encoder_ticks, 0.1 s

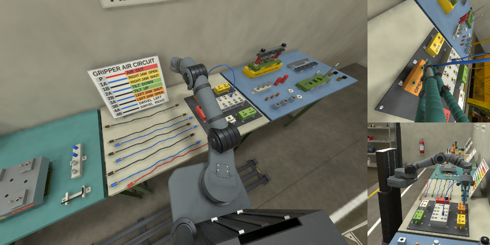R joints 21 -33 59 56 -74 88 -6, 724 -170 116, 12 -71 -69, 11 -68 72, 11. Torso joints 741. Base. Head -13 55. Camera 10 153 714, 56 -13 -82, -22 -98 0
2289,1677,2720,2683,1201,3052,1981,11,741,0,0,2048,1904,2674

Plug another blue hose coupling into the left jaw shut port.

2302,1672,2710,2690,1230,3037,1973,0,741,0,0,2048,1904,2674
